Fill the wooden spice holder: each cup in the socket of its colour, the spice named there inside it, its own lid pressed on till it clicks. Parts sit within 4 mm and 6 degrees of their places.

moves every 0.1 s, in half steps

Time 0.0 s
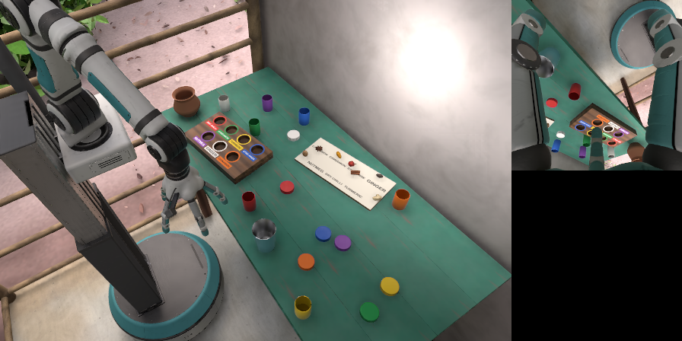C549 R433696385500600500452500588158t500410647i585472647m553573647r447573647l415472647e366575436

R499498502
R500502504t500504500i496501500m498497500r502497500l504501500
R504506509t500507500i493502500m496494500r504494500l507502500
R508512517t500510500i491503500m494492500r506492500l509503500
R513518525t500510500i491503500m494492500r506492500l509503500
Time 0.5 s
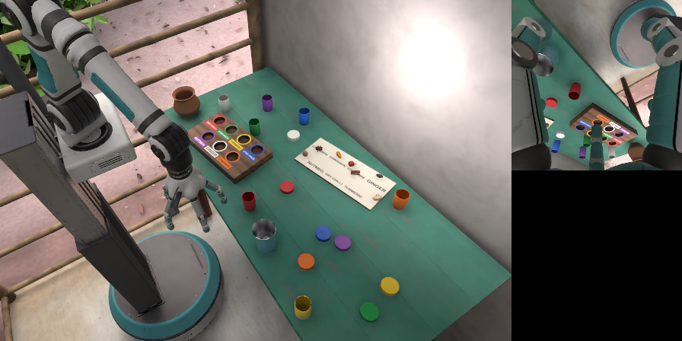C549 R434698388500600500453500588145t500420647i577475647m547565647r453565647l423475647e367576437

R519526533t500508500i491503500m494492500r506492500l509503500
R523532538t500506500i490503500m494492500r506492500l510503500
R524534541t500505500i490504500m494491500r506491500l510504500
R522534543t500506500i490504500m494491500r506491500l510504500
R524534544t500507500i490503500m494491500r506491500l510503500
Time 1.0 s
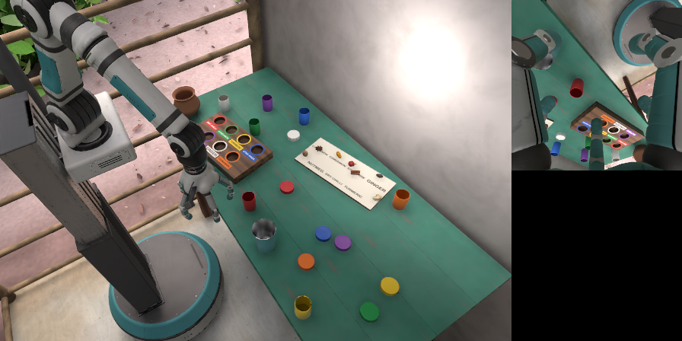C549 R440706397500600500453500588119t500429647i563480647m539553647r461553647l437480647e373578437

R524534544t500507500i489503500m493491500r507491500l511503500
R522534543t500508500i489503500m493491500r507491500l511503500
R522534543t500508500i489504500m493491500r507491500l511504500
R522534543t500509500i489504500m493491500r507491500l511504500
R525534542t500508500i489504500m493491500r507491500l511504500
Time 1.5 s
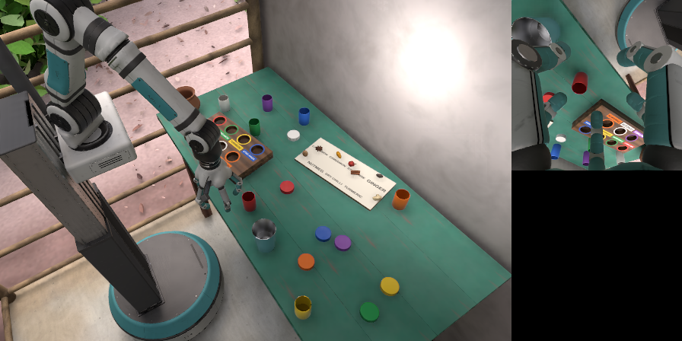C549 R447716409500600500453500588089t500442647i547485647m529540647r471540647l453485647e381581438

R522534543t500509500i495502500m497495500r503495500l505502500
R522534543t500510500i495502500m497495500r503495500l505502500
R522534543t500511500i496501500l504501500
R524534541t500506500
R524532541t500506500
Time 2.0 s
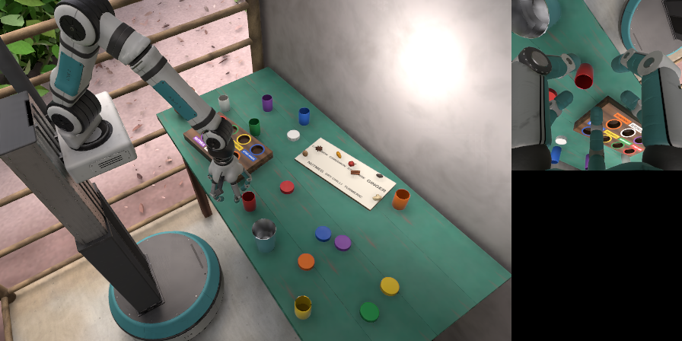C549 R454726421500600500453500588067t500457647i538488647m524533647r476533647l462488647e391586440

R522532543t500504498i495502498m497496498r503496498l505502498
R522534543t500503500i500500499m499500500r501500500l500500499
R522534543i501500500l499500500
R522536540
R520538539
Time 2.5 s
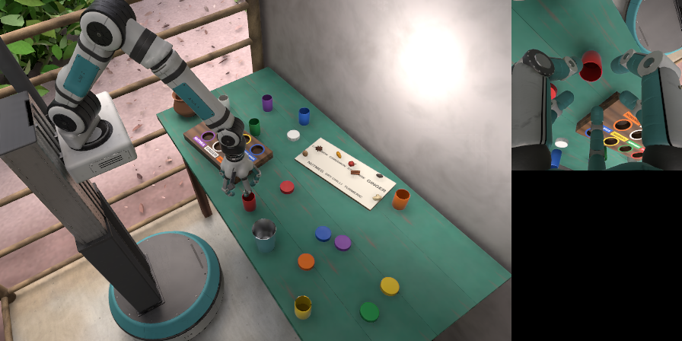C549 R461737434499600500453500588063t500461647i538488646m523532647r477532647l462488646e400592444

R517540532
R513542525
R508540517
R504534512
R501526506
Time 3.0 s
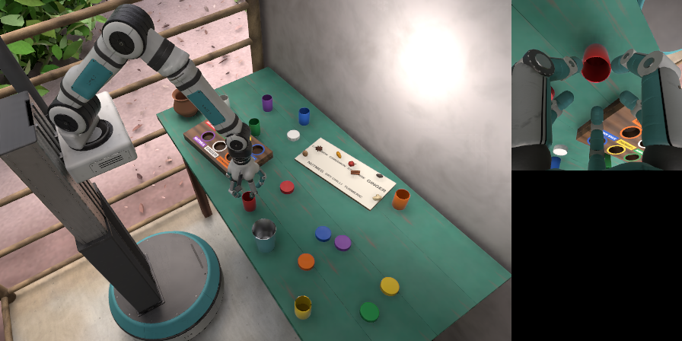C549 R464748440500600500452500588063t500461647i538488647m523532647r477532647l462488647e409599446

R499518502
R498508499
R497502501
hold
hold
R498498499
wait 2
R497496498
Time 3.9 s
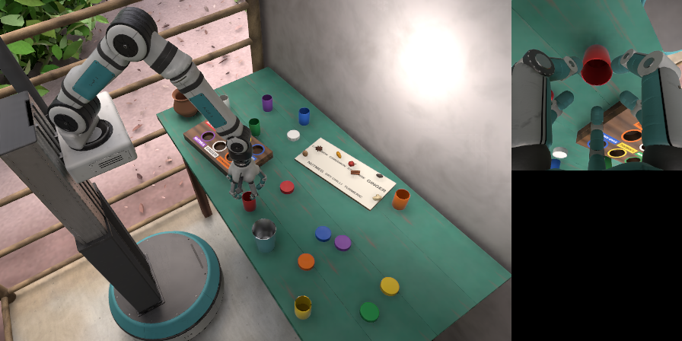C549 R465750440500600500452500588063t500461647i538488647m523532647r477532647l462488647e410601446

hold
hold
R497502501
R497512501
R498526499
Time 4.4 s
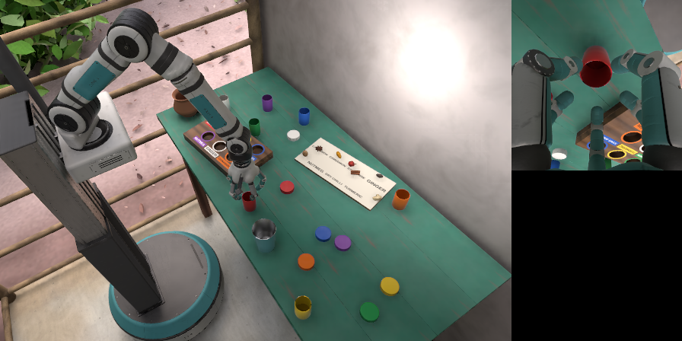C549 R464752440500600500452500588063t500461647i538488647m523532647r477532647l462488647e411602446

R499538497
R497544498
R498540499
R498534499t500503500i498500500m499498500r501498500l502500500
R497524501t500506500i495501500m497495500r503495500l505501500
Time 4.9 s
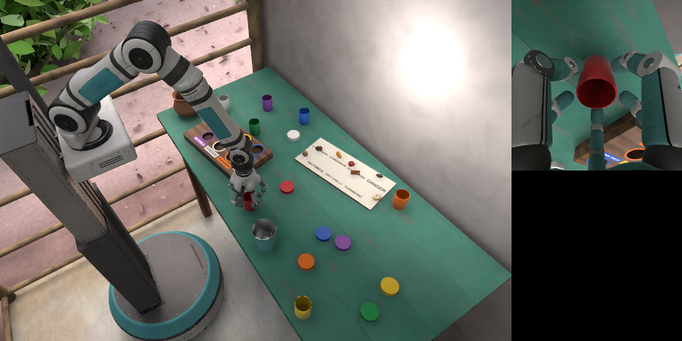C549 R464763440500600500452500588060t500462647i537488647m522531647r478531647l463488647e417610445

R497514501t500506500
R498506499t500506500i495502500m497495500r503495500l505502500
Rt500506500i495502500m497495500r503495500l505502500
Rt500506500i495502500m497495500r503495500l505502500
R497498501t500501499i495502500m496495499r501499499l505502500
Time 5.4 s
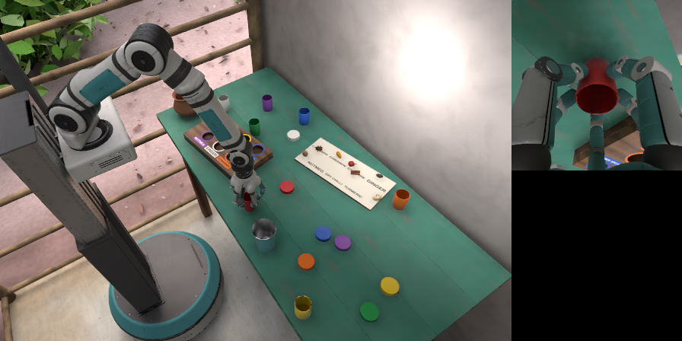C549 R464765440500600500452500588046t500470648i530490647m519525647r481526648l470490647e418611445

Ri495502500m499499499l502501500
Rt500505498i498501499m497497498r503496498l503501499
Rt500509497i493502496m494492496r507491496l509503496
Rt500513496i487504494m490487494r510486494l514504494
R497494501t500513495i485504493m489485492r511485493l516505493
R498478503
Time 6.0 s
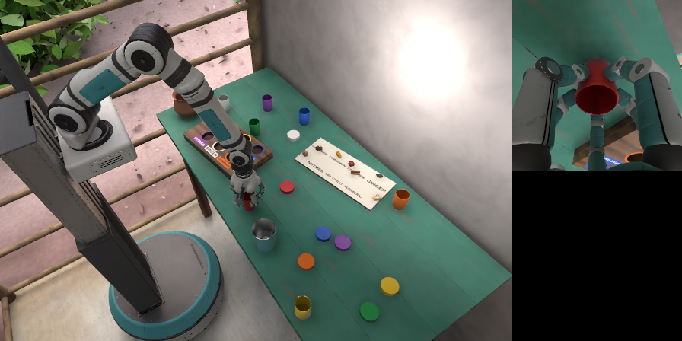C549 R464764440500600500452500588043t500472647i527491646m518524647r482524647l472491646e418611445

R495458511m490486493
R488442533i487505494
R479436558
R473450583
R469470597
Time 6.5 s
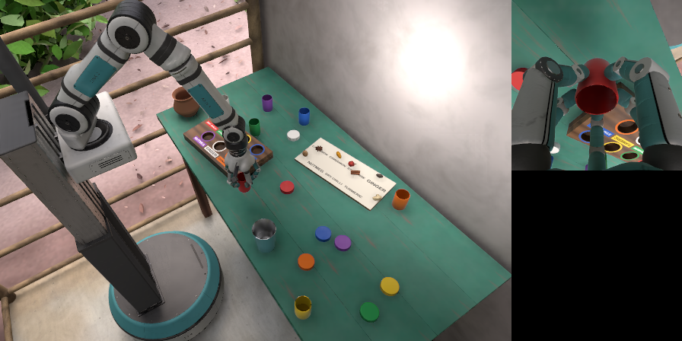C549 R460750455500600500453500588042t500472647i527491646m518524647r483524647l472491646e410600453

R468486603
R468494603
R468496603
R468498603i487506494m489487493r509486493
R468498603
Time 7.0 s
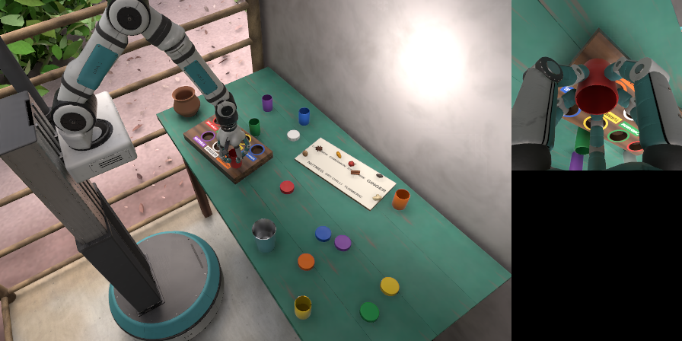C549 R451749484500600499453501588043t500472647i527491646m518524647r483524647l472491646e405597469

R468498603
R468500603
R469500601
R469498601
R469498601
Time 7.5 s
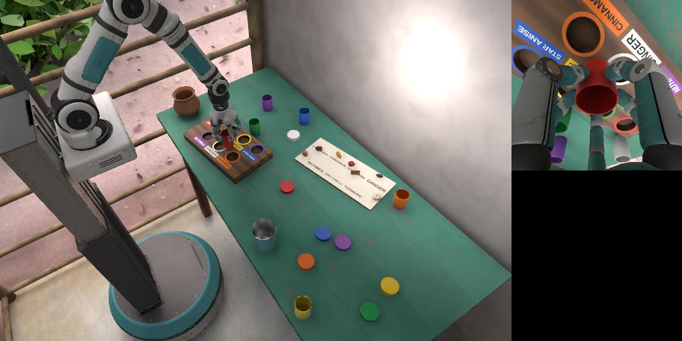C549 R442749513500600499453501588042t500472647i527491646m517524647r482524647l472491646e399598485

R469498601
R469498601
R469498601
R469498601
R470498595
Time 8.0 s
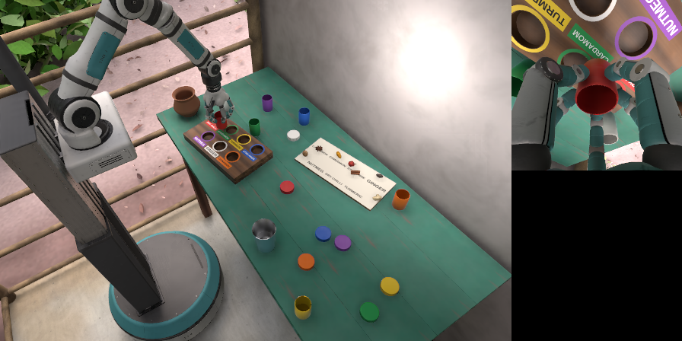C549 R434749539500600499453501588042t500472647i527491646m517524647r482524647l472491646e393602500

R473498587
R480498565
R486498541
R494498517m490486493l516506492
hold
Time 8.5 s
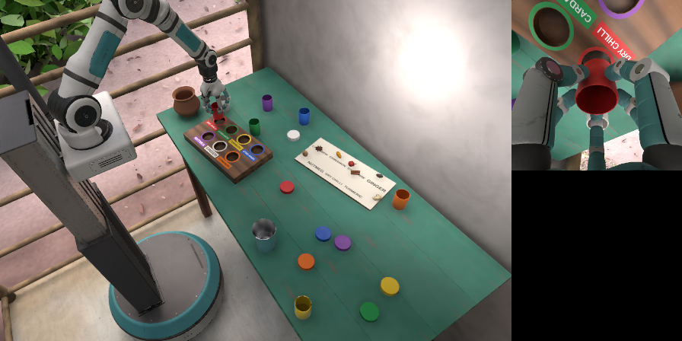C549 R429749555500600500453500588042t500472647i527491646m517524647r482524647l472491646e389605507

R499498497
hold
R499500497
R500514496
R500528496
R502536497
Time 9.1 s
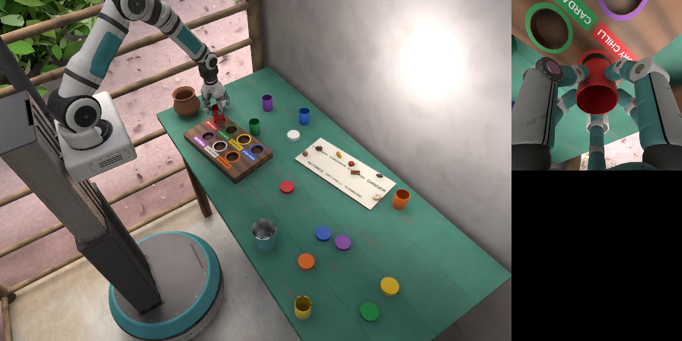C549 R430753555500600500452500588042t500472647i527491646m518524647r482524647l472491646e391607508

R499536497t500509497i490504496m492490495r507489496l512505495
R498526496t500503499i496501499m497496499r502496499l504502499
R499516497t500499500i501500500m501500500r500500499l500499500
R499508497r500500499l500500499
Rt500500499m500500499r500500499l500500499
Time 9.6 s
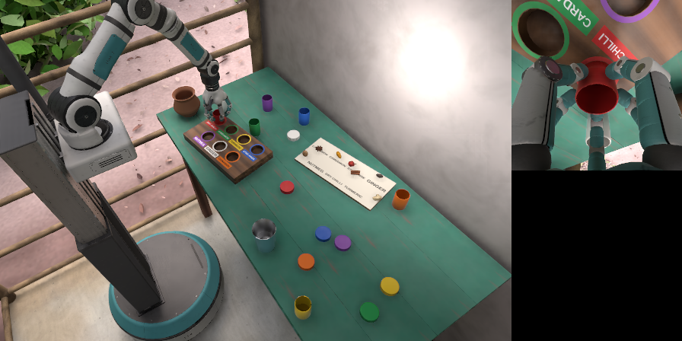C549 R430760555500600500452500588046t500470647i529491646m519525647r481526647l470490647e393612511

Rt500500499i500500499m500501500l499500500
Rt500497500i503499500m501502500r499502500l497499500
Rt500492500i507498500m504505500r496505500l493498500
Rt500490500i509497500m505507499r494507500l492497500
Rt500494500i506498500m503505500r496505500l495498500
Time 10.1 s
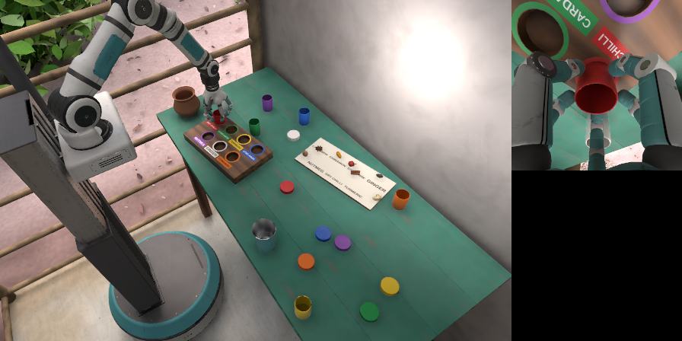C549 R430760554500600500452500588056t500464647i533489646m521529647r479529647l466489646e393612511

Rr499502500
R499496497
R499484497
R498468499
R501450510
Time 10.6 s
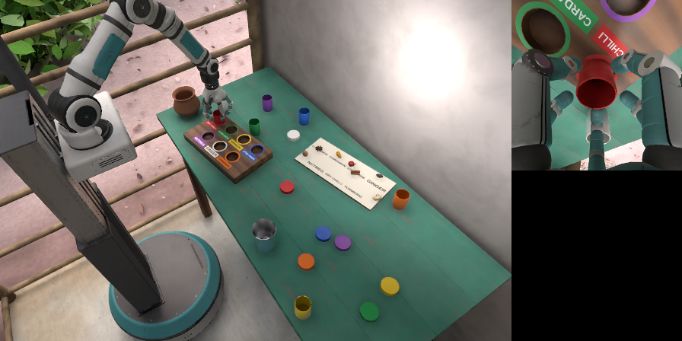C549 R430758555500600500452500588064t500460647i538488646m523532647r477533647l462488646e392610510

R503436525
R505442548
R507458571
R508478584
R509494586
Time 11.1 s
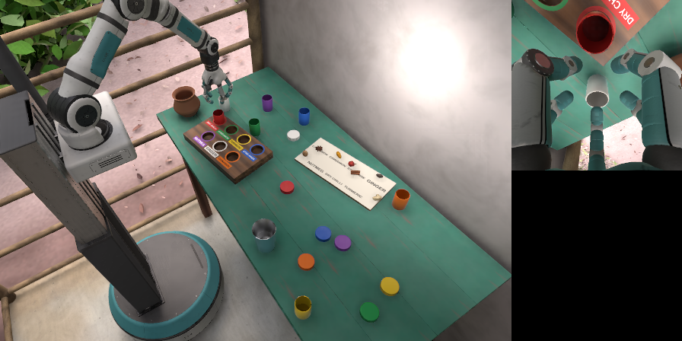C549 R431744570500600500452500588064t500460647i538488646m523532647r477533647l462488646e388609512

R509508579
R508518569
R504524545
R500524522
R501514506
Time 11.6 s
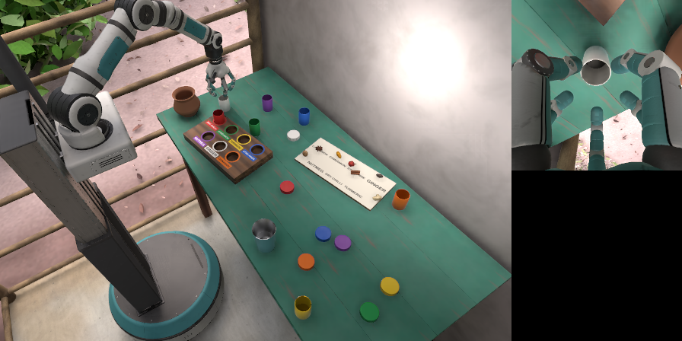C549 R433749586500600499452501588064t500460647i538488646m523532647r477533647l462488646e389622521

R501504498
hold
R498498496
hold
R499508497
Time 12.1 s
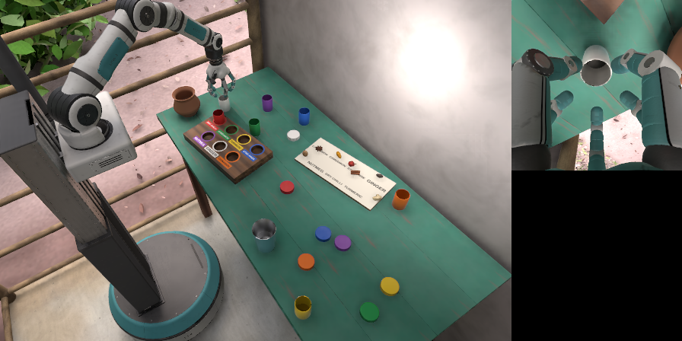C549 R433750587500600500452500588064t500460647i538488646m523532647r477533647l462488646e389623521

R500522496
R500536496
R499544497
R499540497
R498534496t500502500m499498500r501499500l501500500
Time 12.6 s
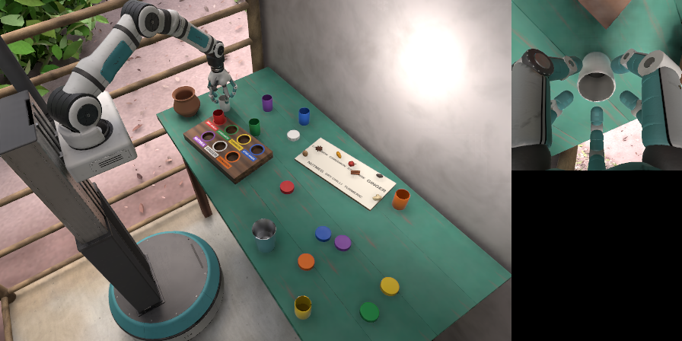C549 R433760587500600500452500588064t500460647i538488646m523532647r477533647l462488646e391629523

R498524496t500505500i496501500m497495500r503496500l504502500
R499516497t500506500r503496500
R499506497t500506500i496501500m497495500r503496500l504502500
R499502497t500506500i496501500m496495500r503496500l504501500
Rt500505500i496501500m496495500r503496500l504501500
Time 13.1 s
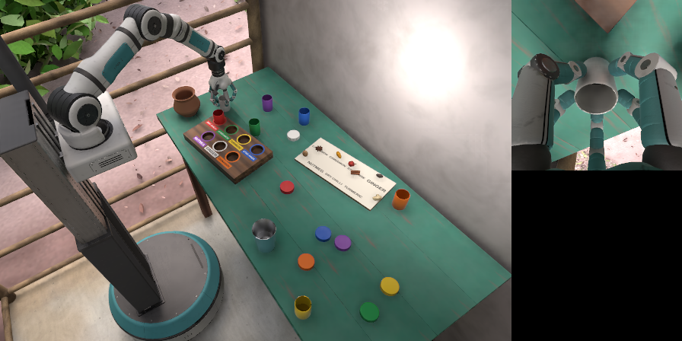C549 R433765587500600500452500588050t500468647i533489646m519526647r480528647l467490646e391633524

Rt500505500i496501500m496495499r503496500l504501500
Rt500501499i496501500m499499499r501498499l504501500
Rt500500499i496502500r500500499l505501500
Ri496502500l499500500
Rt500503499i499501499m497496499r502497499l503501499
Rt500507498i493502497m494491496r506492497l509503496
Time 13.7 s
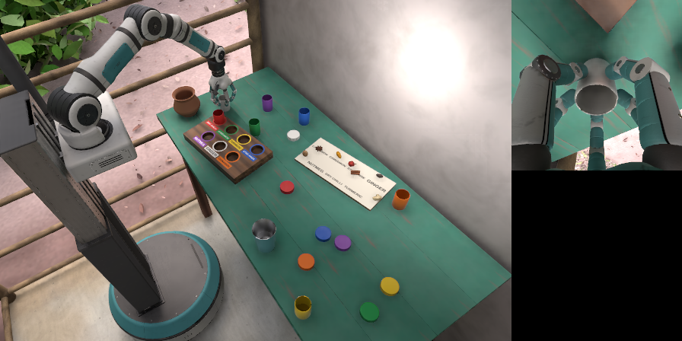C549 R433765587500600500452500588047t500469647i528491647m518525647r481527646l470490647e391633524

Rt500511496i488504494m491487494r509487494l515505494
R498490496t500512495i486505493m490486492r510487493l516505493
R498474496i486505494m490487493r509487494
R500450493
R501424484
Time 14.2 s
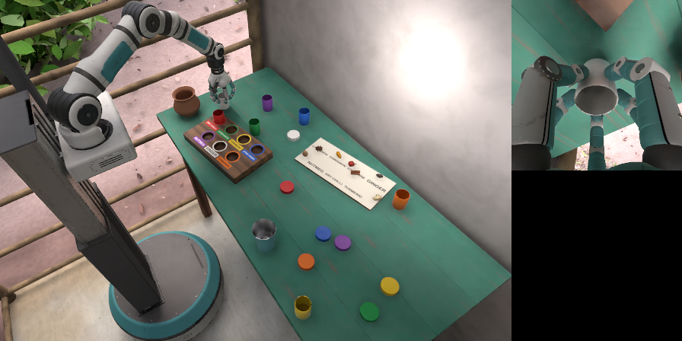C549 R433759586500600500452500588043t500472646i527491645m517524646r482524646l471491646e390628523

R498412470i487505494
R497412453
R497424434
R499444416
R498464404
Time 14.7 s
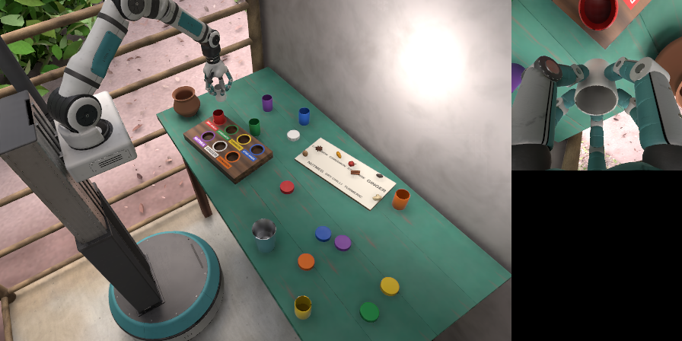C549 R433739572500600500452500588043t500472646i527491645m517524646r482524646l471491646e387607511

R498482399
R496494398
R497498396
R497498396
R497498396i488505495
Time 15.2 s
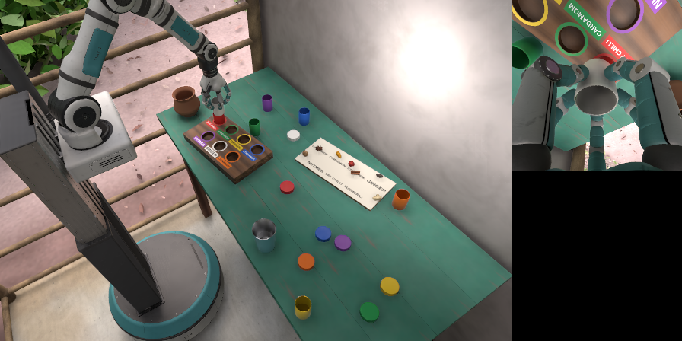C549 R433737544500600501452500588043t500472646i527491645m517524646r482524646l471491646e387595497

R497502396
R496512398
R497524405
R497538420
R498546440
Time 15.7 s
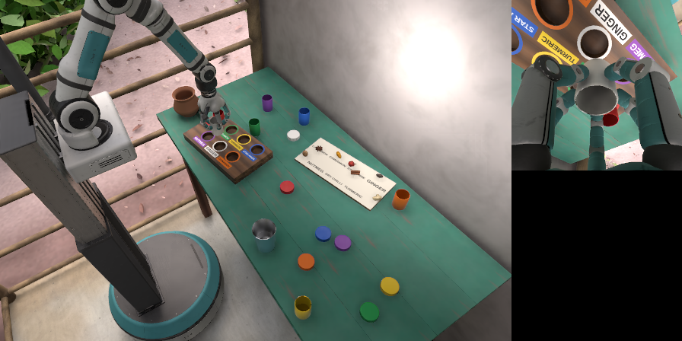C549 R432742518500600501452500588043t500472646i527491646m517524646r483524646l471491646e390592487

R498542466
R499530487
hold
hold
R499498497
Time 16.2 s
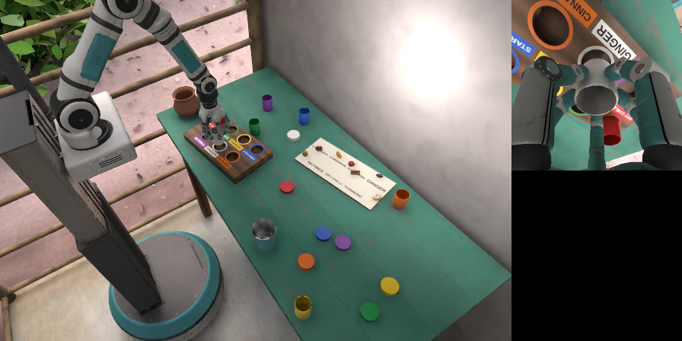C549 R432749514500600500452500588042t500472646i527491646m517524646r483524646l471491646e395595488

hold
hold
hold
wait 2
R500510496
R502522494
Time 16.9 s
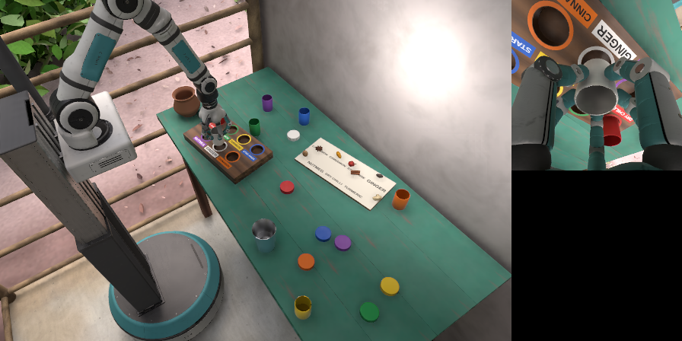C549 R432750514500600500452500588042t500472646i527491646m517524646r483524646l471491646e395596489

R502528494
R500530496
R498528496
R497524498t500508497i491504497m493490495r507491496l512503496
R498516499t500503499i497501499m497496499r502497499l504501499
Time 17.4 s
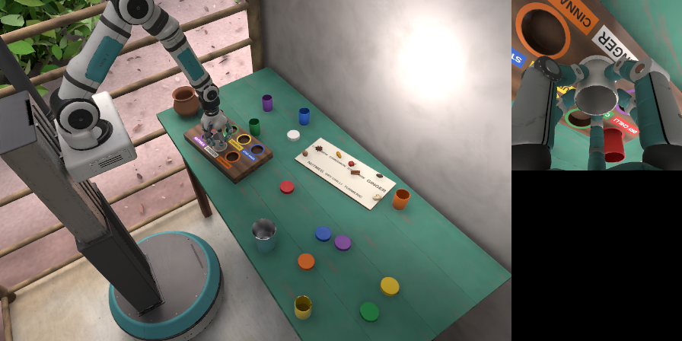C549 R432758513500600500452500588043t500471646i527491646m517524646r482524646l471490646e400602491

R499510497t500499500i500500499m500501500r499500500l499500500
Ri501500500
R499500497m500500499r500500499
Rt500499500i501500500m501500500r500500499l500500499
Rt500497500i503499500m502502500r499502500l498499500
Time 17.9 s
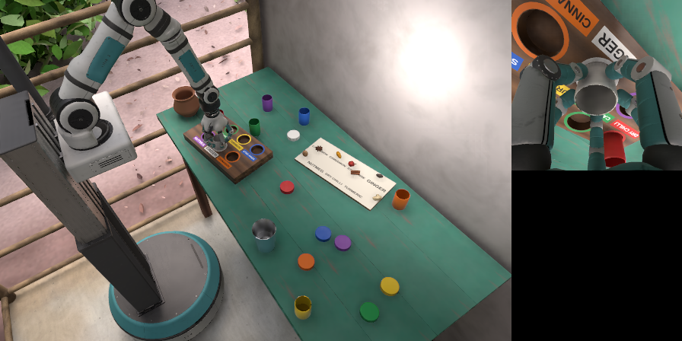C549 R432760514500600500452500588047t500469647i529490646m518525647r481526646l469490647e401603492

Rt500492500i507498500m505506500r496506500l493498500
Rt500492500i508498500m505507500r495507500l492498500
Rr497504500l495498500
Rl498499500
R499496497
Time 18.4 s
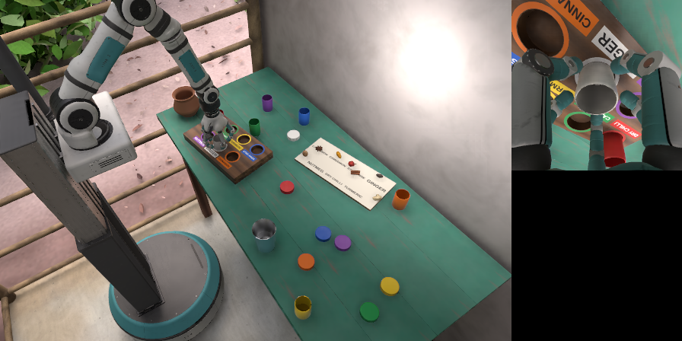C549 R432760514500600500452500588063t500461647i537488646m523532647r477532646l462488647e401603492

R499482497500506500500
R499464497500512500500i500500501
R506446502500518500500
R515438510500522500500
R538452526500524500500
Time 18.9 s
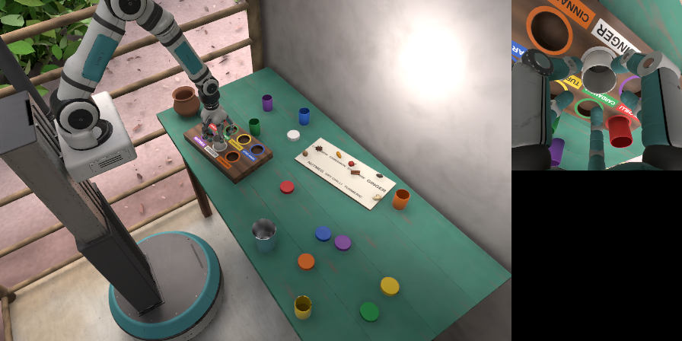C549 R434749515500600500464500593064t500460647i538488647m524533647r477532646l462488647e395596488

R562474544500526500500
R575490553500530500500
R579498555500530500500
R580500556500530500500
R579500555503528499500
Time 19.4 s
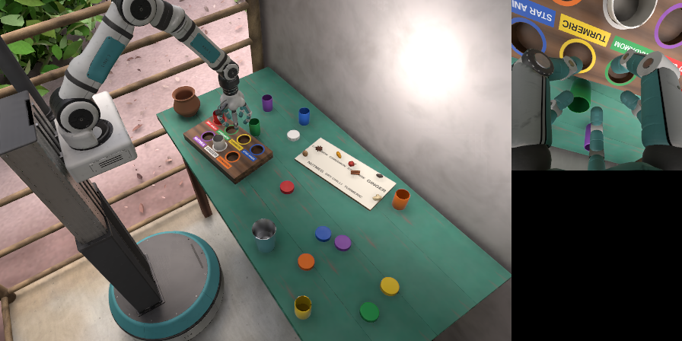C549 R452746528500600499488501599064t500460647i538488647m524533647r477532646l462488647e401604493

R574504552503526499500
R566508545501524498500
R548514533501520498500
R528516520501516498500
R510510506
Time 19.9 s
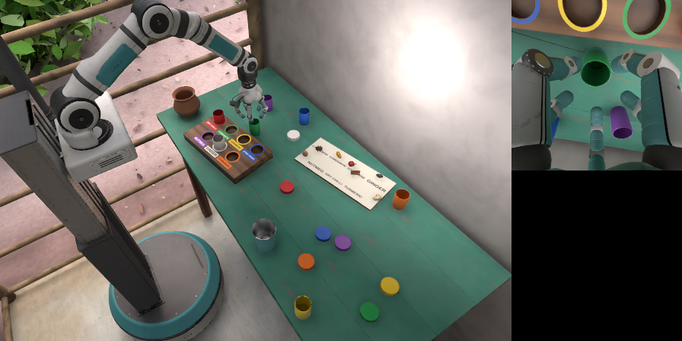C549 R470750541500600500512500599064t500460647i538488647m524533647r477532646l462488647e408617498

R501502498500502500500
hold
hold
R499512497
R500526496
